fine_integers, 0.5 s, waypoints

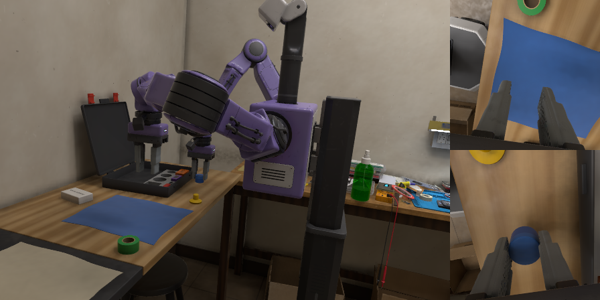R 361 -104 864, 1 0 -100, 100 7 1, 33. L 370 270 982, 0 0 -100, 100 7 0, 33. Base. Camera -71 1024 1226, 28 -94 -21, -95 -30 7
36066,-10375,86446,21393,22957,56,3278,37007,27047,98184,21425,22976,-59,3284,0,0,0

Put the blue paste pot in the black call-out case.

49467,-20264,90304,21413,22972,-6,2313,37031,26970,98201,21431,22985,-41,3284,1,1,0
